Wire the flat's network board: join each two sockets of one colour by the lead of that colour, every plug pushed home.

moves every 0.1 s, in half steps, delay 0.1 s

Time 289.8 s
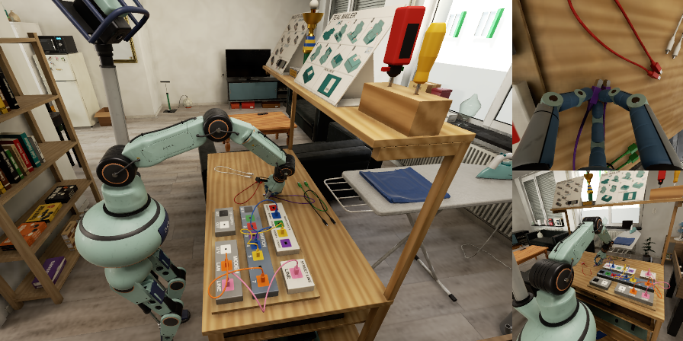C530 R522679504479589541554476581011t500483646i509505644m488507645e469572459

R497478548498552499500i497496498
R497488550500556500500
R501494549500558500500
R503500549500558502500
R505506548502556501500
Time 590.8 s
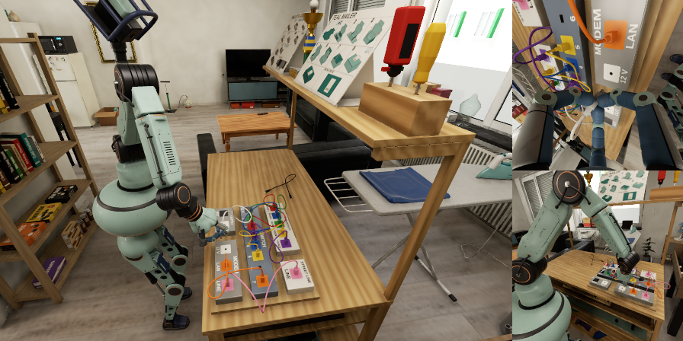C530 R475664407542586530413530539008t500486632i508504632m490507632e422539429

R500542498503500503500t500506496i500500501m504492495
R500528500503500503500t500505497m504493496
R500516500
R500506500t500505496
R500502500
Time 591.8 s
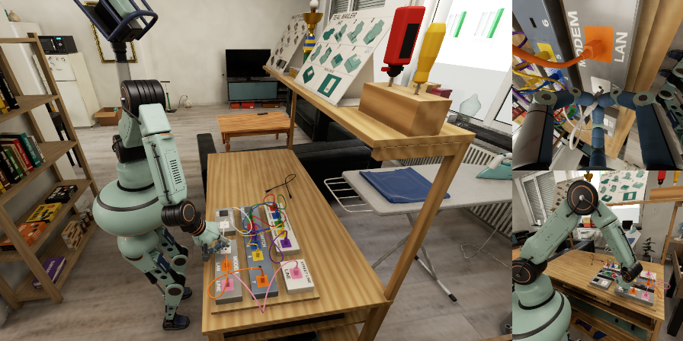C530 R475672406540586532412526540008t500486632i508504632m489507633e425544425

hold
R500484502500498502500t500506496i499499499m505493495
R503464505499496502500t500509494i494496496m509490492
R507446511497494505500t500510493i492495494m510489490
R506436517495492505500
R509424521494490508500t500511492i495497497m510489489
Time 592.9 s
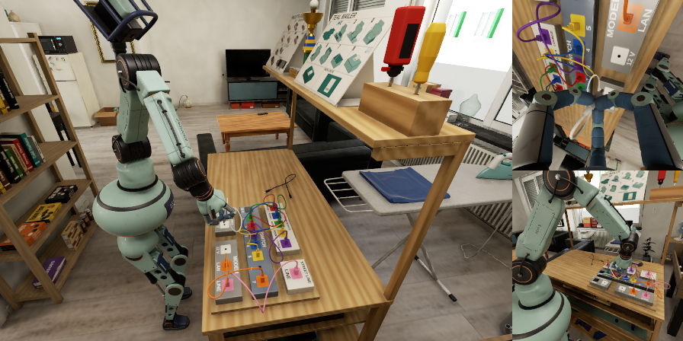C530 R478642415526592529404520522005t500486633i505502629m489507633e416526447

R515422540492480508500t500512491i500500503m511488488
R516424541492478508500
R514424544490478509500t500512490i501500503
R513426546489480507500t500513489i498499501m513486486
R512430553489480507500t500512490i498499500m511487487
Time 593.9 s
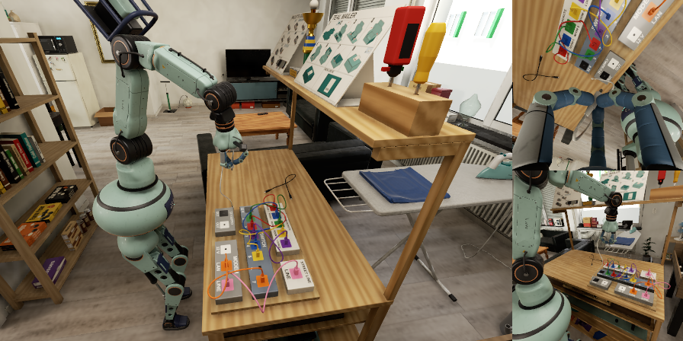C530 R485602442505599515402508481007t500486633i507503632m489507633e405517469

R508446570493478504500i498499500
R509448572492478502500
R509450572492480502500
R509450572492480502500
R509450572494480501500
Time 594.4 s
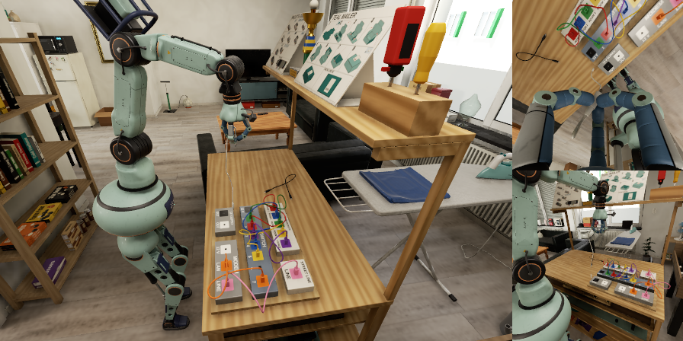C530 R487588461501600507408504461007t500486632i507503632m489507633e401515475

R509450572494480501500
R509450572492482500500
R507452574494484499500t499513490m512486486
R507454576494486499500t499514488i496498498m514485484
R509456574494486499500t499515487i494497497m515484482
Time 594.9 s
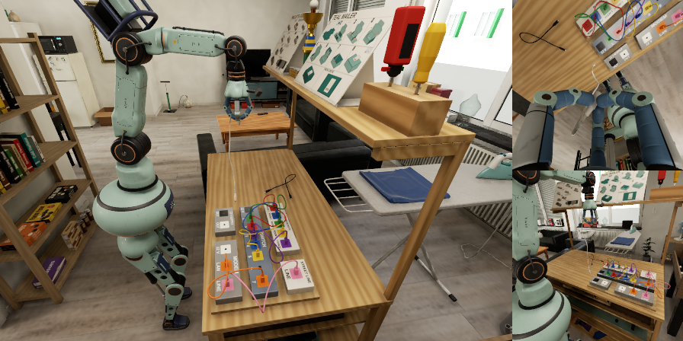C530 R489574481500600499416500446007t500486632i507503632m489507633e402515479

R507458576494486499500t499516486m516484481
R506460579494488499500t499515487
R506466577496490501500t499515488m515484482
R506474570496492501500
R505482558498494499500
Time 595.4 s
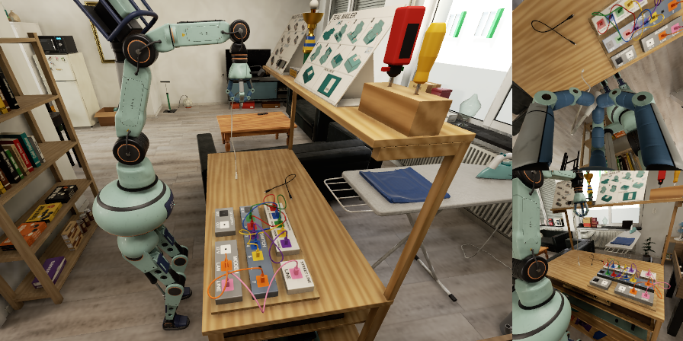C530 R491564502501600493423496437007t500486632i507503632m489507633e408518485

R503486549498494499500
R500490537
R500494525t499512491i498499500m511486487
R501498512t499511491m511487487
R501500506t499512490
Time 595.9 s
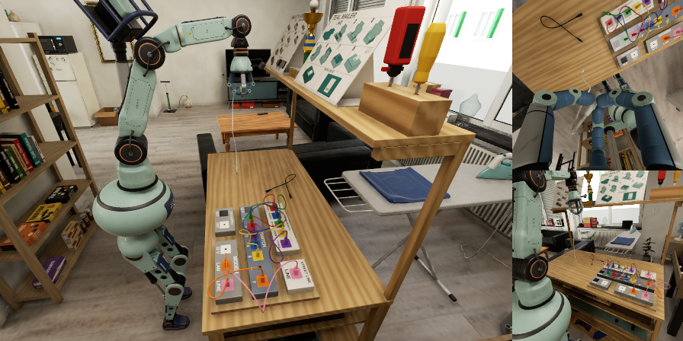C530 R491561513502600491425496434007t500486633i507503632m489507633e410519488

hold
hold
hold
hold
hold
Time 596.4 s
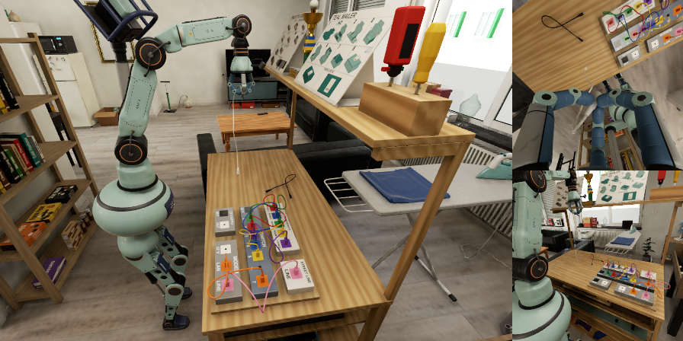C530 R492561513502600491425496434007t500486632i507503632m489507633e411519488

hold
hold
hold
hold
hold
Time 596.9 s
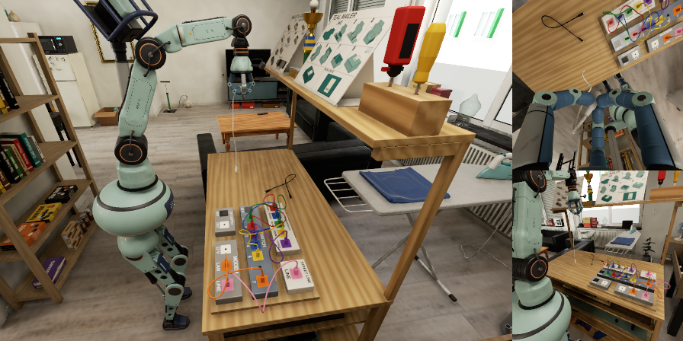C530 R492561513502600491425496434007t500486632i507503632m489507633e411519488

hold
hold
hold
hold
hold
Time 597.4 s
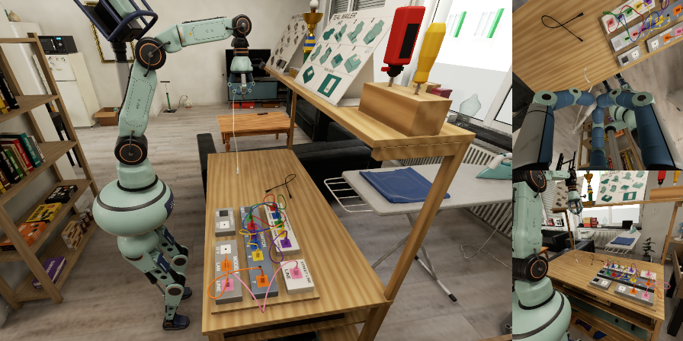C530 R492561513502600491425496434007t500486632i507503632m489507633e411519488

hold
hold
hold
hold
hold
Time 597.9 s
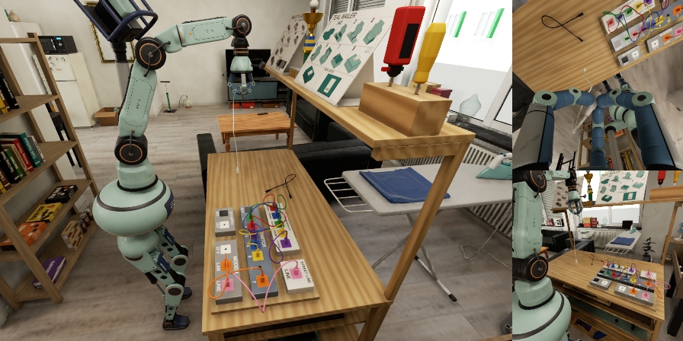C530 R492561513502600491425496434007t500486632i507503632m489507633e411519488

hold
R502514501
R506534501502500501500t499510492i499500500m510488489
R510552500504502501500m509488490
R512564499506504501500t500509493m508489490
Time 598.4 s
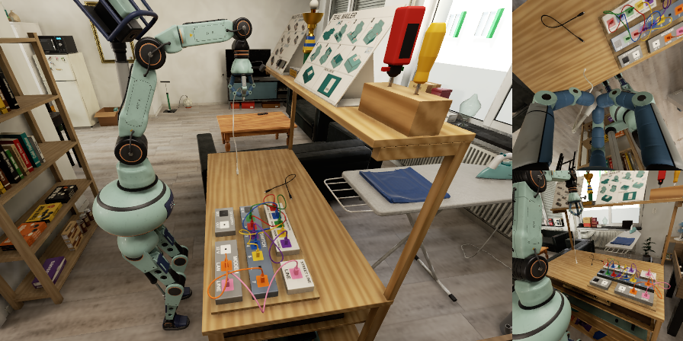C530 R492566513501600493425496434007t500486632i507503632m489507633e411519488

R511574495508506500500m509489490
R510582491509508502500t500510492i498500500m510488488
R509580484511510502500t499511491i497499499m511487487
R507580476513510501500
R502576463514514499500
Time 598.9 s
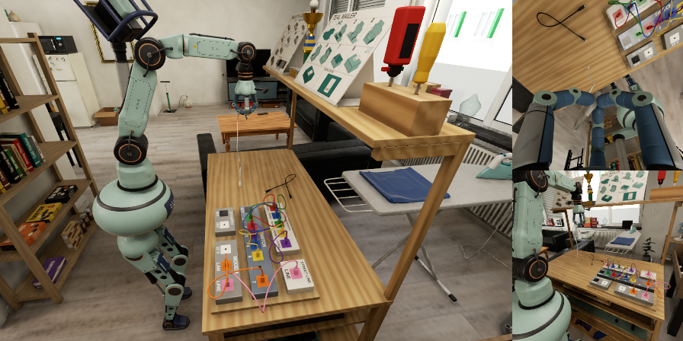C530 R495587511499600501420500440007t500486632i507503632m489507633e411519486

R497570453514516499500
R493564444515518501500
R492560438513520501500
R489554435512520499500i498500500
R487550433512520497500
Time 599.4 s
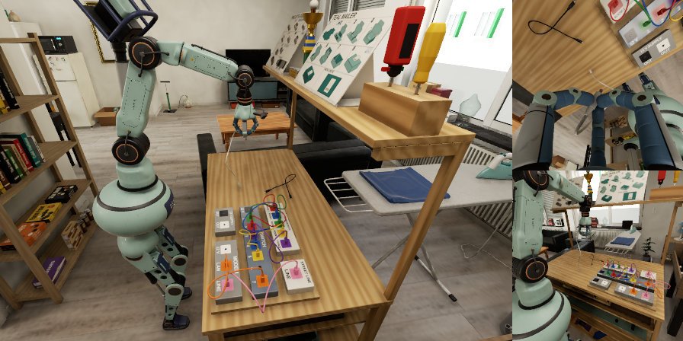C530 R494605497500599514411506454007t500486632i507503632m489507633e410518480

R486548429512520497500t500509493i499500500m509489490
R485546427510520498500t500508494i500501500m507490491
R485544427510520498500
R485544427510522498500t500509494m508490491
R483542428510522498500
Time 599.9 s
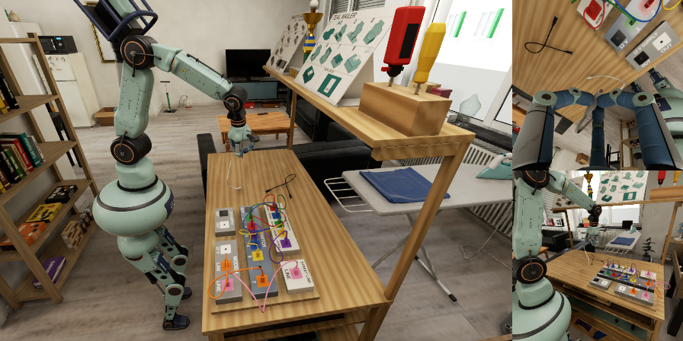C530 R490618478506597524405513473007t500486632i507504632m489507632e409518474

R483542428507520496500
R483542428507520496500i499499500
R483540426507520496500
R483540426507520496500
R483540426507520496500
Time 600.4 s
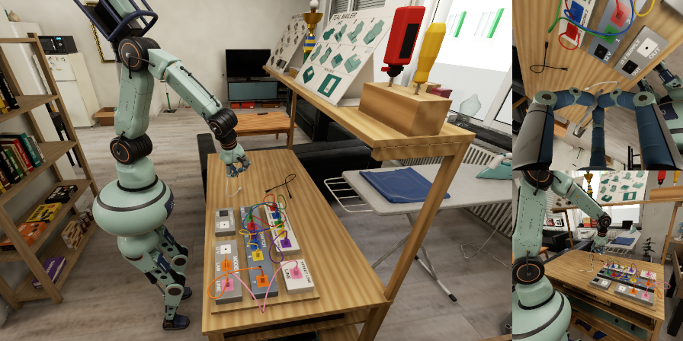C530 R486629457514594531402517493007t500486632i507504632m490507632e412520466

R483540426507522496500
R483540426505522497500
R483540426505520495500
R481538426505520495500
R480540424505520495500
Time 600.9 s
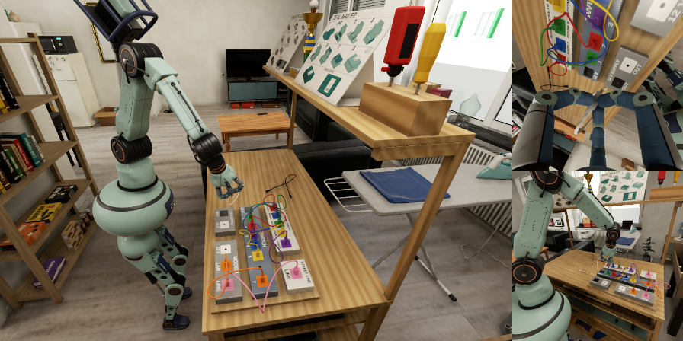C530 R481640437524591534403521514007t500486632i507504632m490507632e416524454

R483540426505520495500
R483542428505518495500
R482544430505518495500
R482550432505516495500
R484554438503514495500
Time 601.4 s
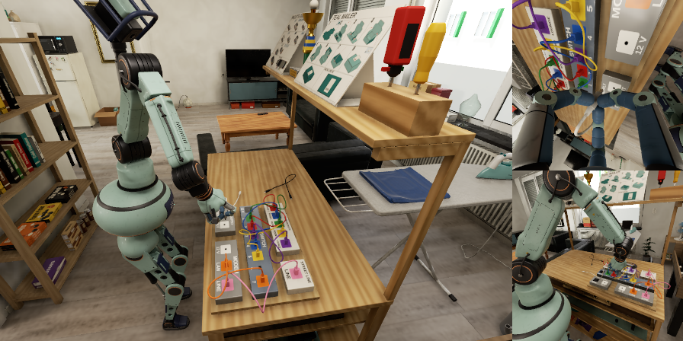C530 R477652417535588534408524532007t500486632i507504632m490507632e419531439

R486560450503510495500
R489562463501508498500
R495558479t500509493
R498548490
R499536494498502500500
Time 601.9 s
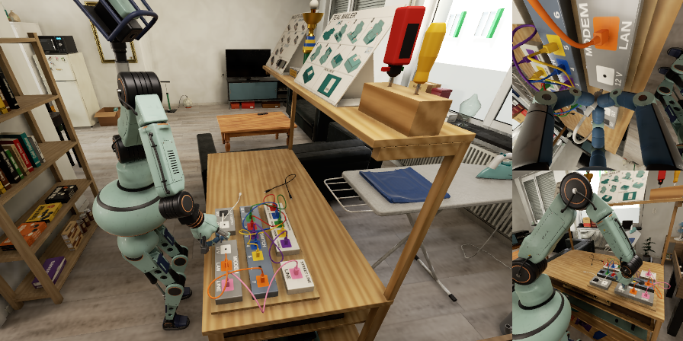C530 R474669407539586533411525539007t500486632i507504632m490507632e423542427

R499524496
R500514500
R500506500
hold
hold
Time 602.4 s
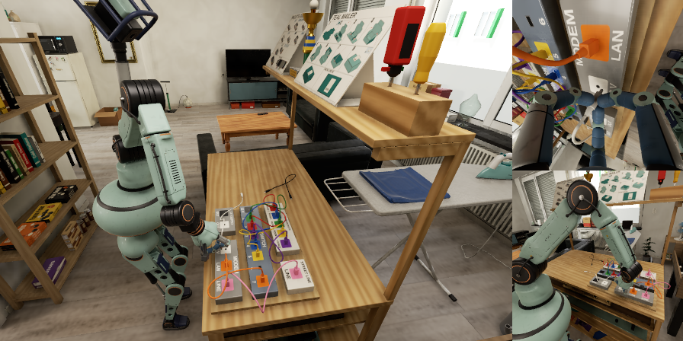C530 R474673406539586532412525540007t500486632i507504632m490507632e424544425

hold
R502502501
R505504505502502501500
R508504506502504501500
R510504506502504501500
R510504506503504503500
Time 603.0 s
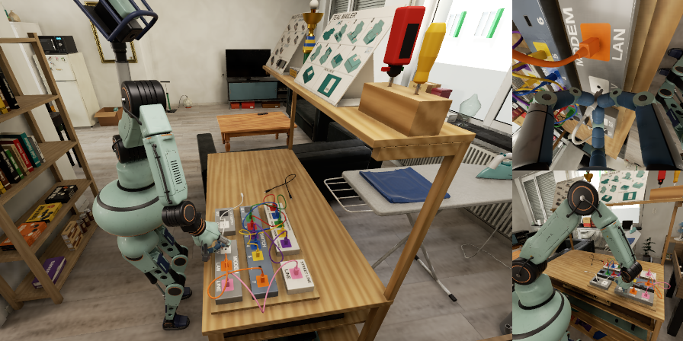C530 R475673407539586532412524541007t500486632i507504632m490507632e425545425

R508504506
R508504506500502502500
R507504504502504501500
R505506503
R502506501
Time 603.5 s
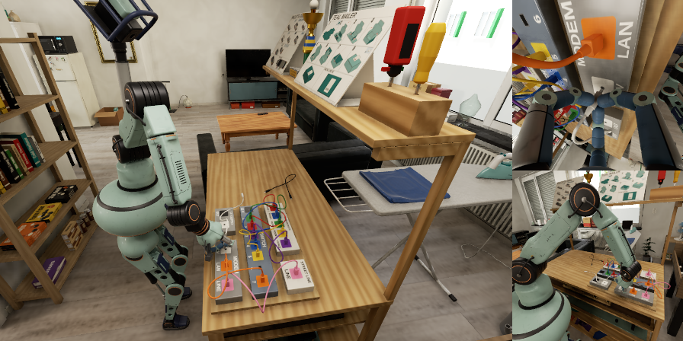C530 R477675409538586533413521545007t500486632i507504632m490507632e427546425

R500506502
R501508504
R501508504500500502500
R501508504
R501506504
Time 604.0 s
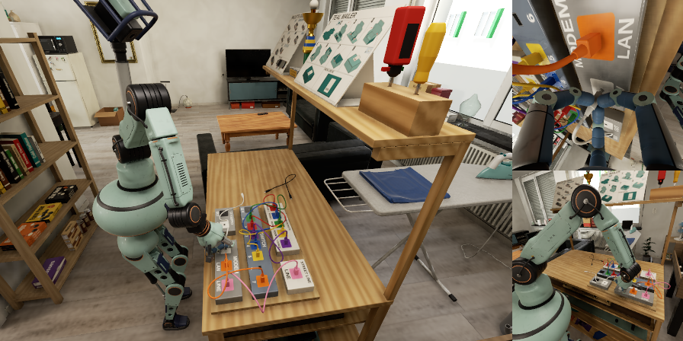C530 R477677410538586533413521545007t500486632i507504632m489507632e428547425

R501508504t500508494i495498496m508490492
R500500500t500509494i493497495m509489491
R500498500
Rt500510493i495497497
hold
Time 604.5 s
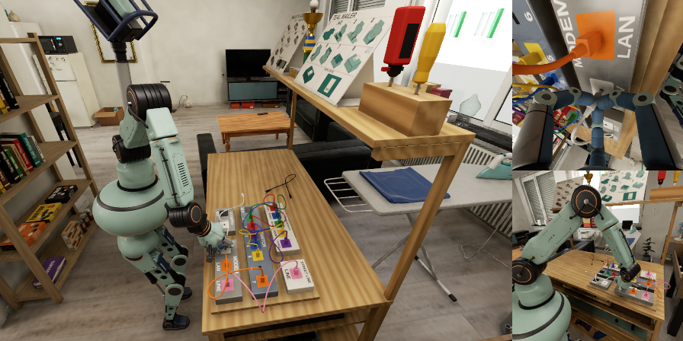C530 R477677410538587533413521545006t500486632i505503629m489506633e428547425

Ri497497499
hold
Rt500508494i500499501m508491492
hold
Rt500509494i501499502
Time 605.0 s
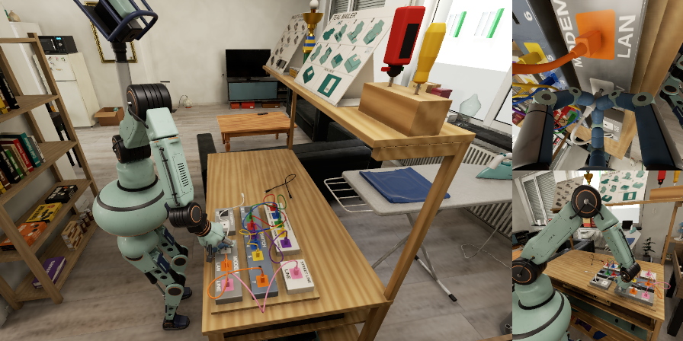C530 R477677410538587533413521545006t500486632i505503629m489506632e428547425

R500502502497500503500
R500502502490498511500
R500504500485498516500
R500504498485498516500t500510493i497499499m509490491
R498504499484496518500i496498497m510490490
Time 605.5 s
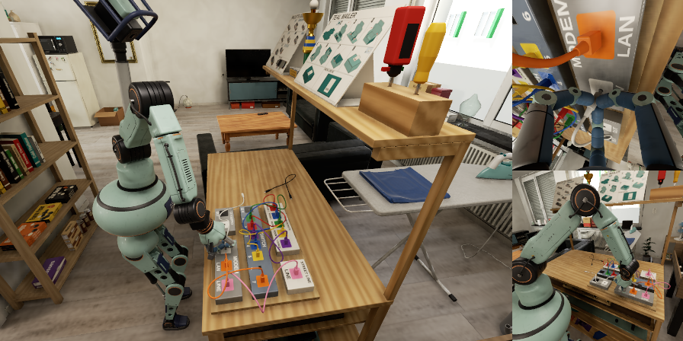C530 R477677410529592526411517542007t500486632i507503631m489506632e430545430

R498504499484496518500t500511492i494497496m511489489
R498504499484498518500
R497504497484498518500i496497498
R497506497487498515500
hold
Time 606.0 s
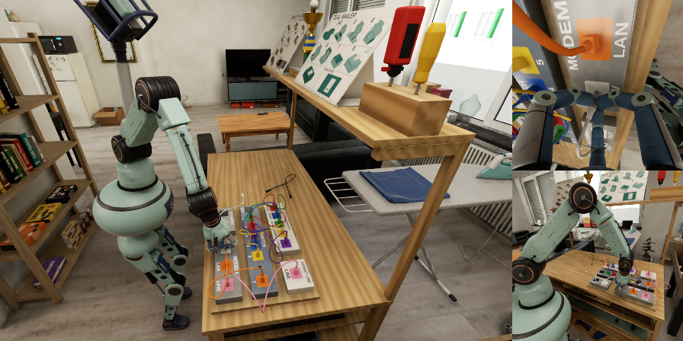C530 R477677409515598513408509538006t500485632i506503630m489506632e433543435

R500506498497500503500
hold
hold
Rt499513490i495496496m513488488
R498508500t499519484i487492488m520484479
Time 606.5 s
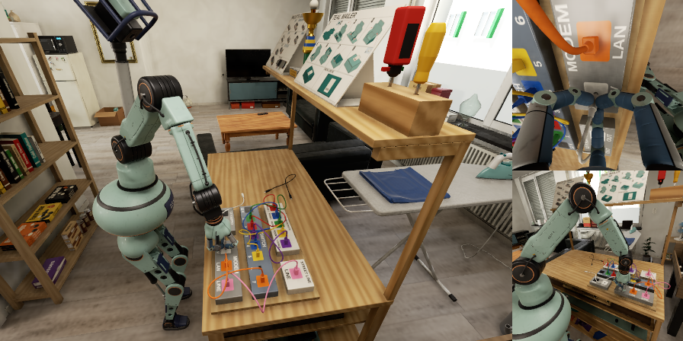C530 R477677409513599511408508538006t500485632i506503631m489506632e433543436

R498512500t499522481i483490483m523483474
hold
R498512500t499521482i483489484
R498514500
hold
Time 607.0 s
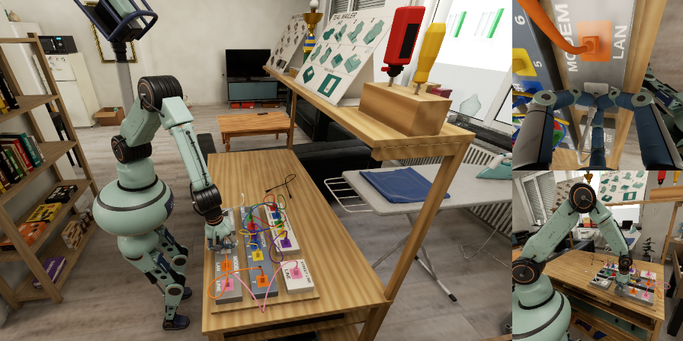C530 R477678409513598511408508538006t500486632i506503630m489507632e433543436

R498512500
R498514500
hold
Rt500520485i480489478m525485476
R498514500
hold
R498514500
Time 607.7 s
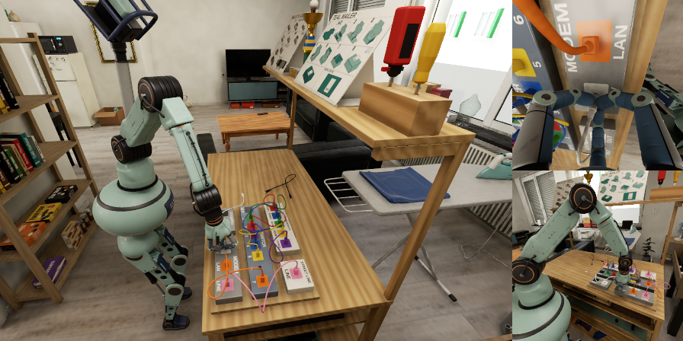C530 R477679409513598511408508538002t500486632i503501627m494508631e434544436

Rt500522483i482490482m521483477
Rt500519486i483492485m519484480
R500500500t500502502i502502507m498496504
R500500500t500503502i502502505m500494503
Rt500505501i502502504m501494501
